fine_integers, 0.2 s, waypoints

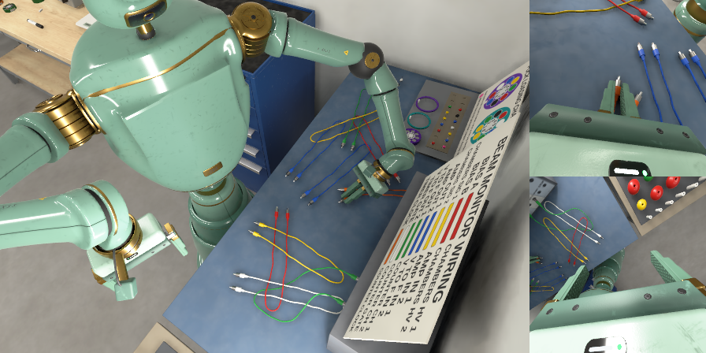R 419 -223 405, 0 0 -100, 0 -100 0, 110. L 366 323 17, -18 -73 -66, -97 23 1, 11. Base. Camera 749 -115 993, -52 23 -82, 55 83 -11
41933,-22334,40531,31415,1,-18,11000,36594,32285,1708,14812,-18691,6595,1081,0,0,0

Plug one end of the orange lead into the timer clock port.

41921,-22339,40543,31416,1,-9,11000,36902,31752,4532,15943,-18105,7065,0,1,24,2
